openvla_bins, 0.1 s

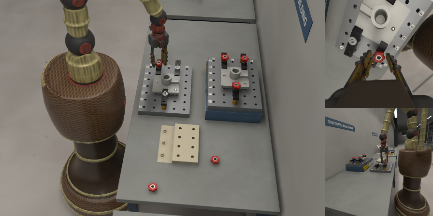R -20 -243 1984, 0 67 74, -89 33 -30, 47. Base. Camera 1427, 0 -67 -74

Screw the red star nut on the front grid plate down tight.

129 128 128 127 99 95 91 128 128 128
